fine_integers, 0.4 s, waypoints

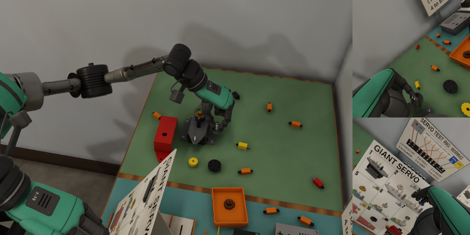R 486 -104 1053, 0 0 -100, 100 0 0, 96, tips 15 -12 123, 21 106 124, 4 106 125, -13 107 122, -28 104 102. L 674 348 884, 5 0 -100, -100 -1 -5, 1, tips 15 -35 124, 16 -57 125, 7 -44 63, -10 -41 57, -22 -41 52. Base. Camera 727 -358 1645, -16 67 -72, 98 22 -1
48620,-10416,105281,-22205,-22206,9,9600,1494,-1202,12307,2111,10563,12425,395,10632,12533,-1254,10667,12163,-2815,10435,10224,67425,34848,88434,-22093,21773,-514,80,1464,-3461,12396,1594,-5704,12520,690,-4376,6315,-980,-4130,5685,-2155,-4096,5153,0,0,0

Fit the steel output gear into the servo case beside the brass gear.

48614,-10398,105288,-22212,-22211,5,9600,1492,-1200,12307,2112,10562,12425,393,10631,12533,-1256,10666,12164,-2816,10434,10224,62325,36303,91189,-22138,21829,-512,17,1554,-4220,12154,1680,-5045,12275,689,-4479,6247,-976,-4230,5600,-2151,-4190,5070,-1,-1,-4
